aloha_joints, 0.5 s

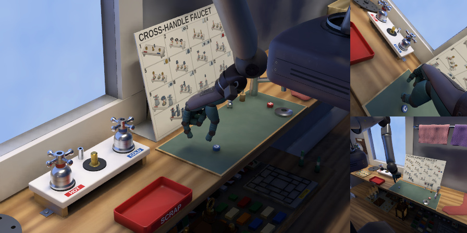R joints -12 81 -19 114 -33 -58 13, 424 24 71, 1 0 -100, 86 51 0, 19, tips 15 23 125, 15 71 126, 6 43 74, -10 40 66, -21 39 60. Torso joints 871. Base. Camera -370 872 734, 64 -61 -47, -69 -73 1
[-0.217, 1.409, -0.331, 1.984, -0.573, -1.014, 0.232, 0.20, 0.015, 0.023, 0.125, 0.015, 0.071, 0.126, 0.006, 0.043, 0.074, -0.010, 0.040, 0.066, -0.021, 0.039, 0.060, 0.871, 0.000, 0.000, 0.000]

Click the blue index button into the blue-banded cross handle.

[-0.105, 1.510, -0.372, 1.934, -0.578, -1.079, 0.249, 0.20, 0.015, 0.023, 0.125, 0.015, 0.071, 0.126, 0.006, 0.043, 0.074, -0.010, 0.040, 0.066, -0.022, 0.039, 0.059, 0.871, 0.000, 0.000, 0.000]
